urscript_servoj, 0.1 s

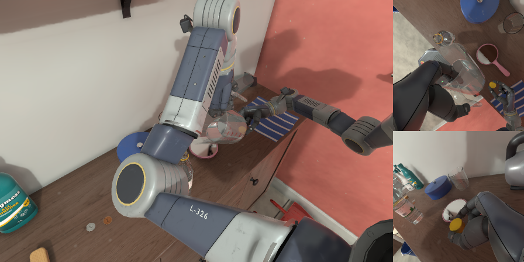R joints 60 40 -57 45 106 -82 -31, 494 -260 84, -24 88 -42, 96 26 0, 14, tips 16 25 124, 15 64 125, 7 45 62, -10 43 56, -22 41 51. L joints 3 74 -49 81 71 -112 152, 465 -79 336, -7 -78 -62, -6 -61 79, 42, tips 16 -18 124, 24 -75 125, 7 -75 125, -10 -43 56, -22 -42 50. Torso joints 649. Camera 192 341 696, 47 -53 -70, -70 -71 7
servoj([1.0463, 0.6977, -0.9923, 0.7797, 1.8557, -1.4300, -0.5466]) # right
rq_move(217) # right
set_thumb([0.016, 0.025, 0.124]) # right
set_index([0.015, 0.064, 0.125]) # right
set_middle([0.007, 0.045, 0.062]) # right
set_ring([-0.010, 0.043, 0.056]) # right
set_little([-0.022, 0.041, 0.051]) # right
servoj([0.0445, 1.2855, -0.8502, 1.4158, 1.2341, -1.9617, 2.6572]) # left
rq_move(144) # left
set_thumb([0.016, -0.018, 0.124]) # left
set_index([0.024, -0.075, 0.125]) # left
set_middle([0.007, -0.075, 0.125]) # left
set_ring([-0.010, -0.043, 0.056]) # left
set_little([-0.022, -0.042, 0.050]) # left
set_torso([0.649])

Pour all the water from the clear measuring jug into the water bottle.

servoj([1.0460, 0.6972, -0.9924, 0.7785, 1.8556, -1.4296, -0.5480]) # right
rq_move(254) # right
set_thumb([0.016, 0.042, 0.120]) # right
set_index([0.018, 0.046, 0.119]) # right
set_little([-0.021, 0.041, 0.051]) # right
servoj([0.0869, 1.2928, -0.8720, 1.4286, 1.2811, -1.9318, 2.6533]) # left
rq_move(182) # left
set_thumb([0.019, -0.052, 0.114]) # left
set_index([0.022, -0.057, 0.121]) # left
set_middle([0.005, -0.056, 0.119]) # left
set_ring([-0.011, -0.042, 0.056]) # left
set_little([-0.021, -0.041, 0.051]) # left
